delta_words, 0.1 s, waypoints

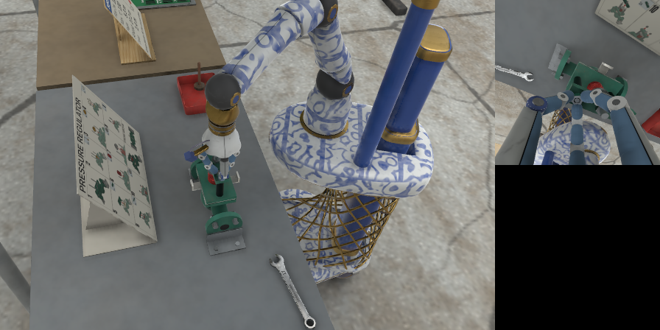R -11 843 705, 0 100 -1, -21 1 98, 13, tips 0 -15 147, 13 7 146, -13 7 147. Base. Camera 1063, 5 76 65, 100 -7 0

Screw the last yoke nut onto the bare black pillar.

R left 1 cw 36 close 13t500505497i495497498m506497497 B500500500
